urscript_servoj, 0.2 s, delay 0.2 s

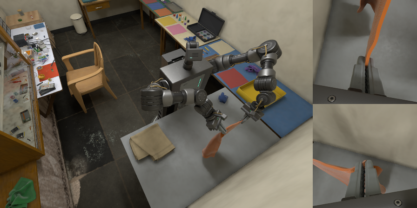R joints 142 28 -112 125 -49 -8 -19, 535 -85 1248, 67 39 -63, 50 -87 0, 4. L joints 140 19 -127 98 -43 43 -89, 531 107 1185, 4 -28 -96, -100 -4 -4, 3. Torso joints 732. Base. Camera 653 -599 2038, -49 28 -83, 49 87 1
servoj([2.4804, 0.4974, -1.9469, 2.1749, -0.8511, -0.1315, -0.3280]) # right
rq_move(246) # right
servoj([2.4374, 0.3279, -2.2223, 1.7172, -0.7462, 0.7537, -1.5543]) # left
rq_move(248) # left
set_torso([0.732])
set_base([0.000, 0.000, 0.0000])

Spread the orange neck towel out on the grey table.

servoj([2.5335, 0.3082, -1.9817, 2.1442, -1.0070, -0.1334, 0.0277]) # right
rq_move(255) # right
servoj([2.4664, 0.1994, -2.2653, 1.5642, -0.9160, 0.8825, -1.7134]) # left
rq_move(254) # left
